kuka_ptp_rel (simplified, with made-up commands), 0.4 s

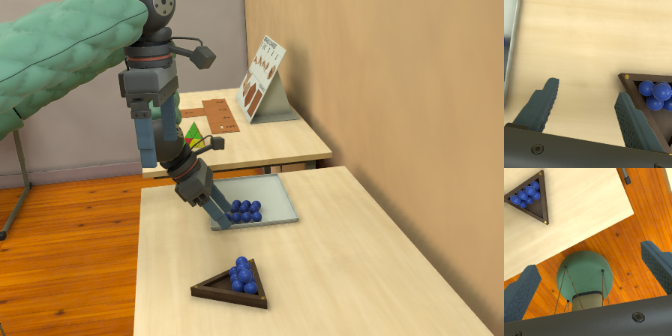R joints 120 44 -94 99 -66 103 -123, 731 -201 1118, 0 0 -100, 0 -100 0, 110. L joints 120 34 -120 118 71 -70 94, 763 93 860, 54 10 -84, 12 -99 -4, 62. Torso joints 445. Camera 978 -998 1389, -13 92 -36, 99 12 -6

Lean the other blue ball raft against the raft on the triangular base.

R: PTP_REL {A1 -0.01, A2 -0.01, A3 0.00, A4 -0.05, A5 0.00, A6 0.01, A7 -0.04}
L: PTP_REL {A1 0.28, A2 9.42, A3 -0.60, A4 -3.28, A5 13.33, A6 1.19, A7 -21.90}
